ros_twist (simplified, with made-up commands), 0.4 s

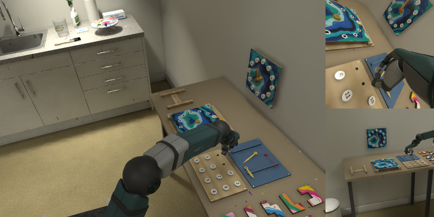R 379 -603 65, 0 0 -100, 47 -88 0, 9, tips 18 29 106, 18 63 108, 6 43 69. Base. Camera -243 -182 872, 77 -19 -61, -30 -95 -9

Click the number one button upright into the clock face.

twist: {linear: {x: 0.061, y: -0.123, z: 0.010}, angular: {x: 0.00, y: 0.00, z: 0.00}}
gripper: {position: 0.007}
thumb: {thumb_x: 0.000, thumb_y: 0.000, thumb_z: 0.000}
index: {index_x: 0.000, index_y: 0.000, index_z: 0.000}
middle: {middle_x: 0.000, middle_y: 0.000, middle_z: 0.000}
cmd_vel: {linear: {x: 0.000, y: 0.000}, angular: {z: 0.000}}
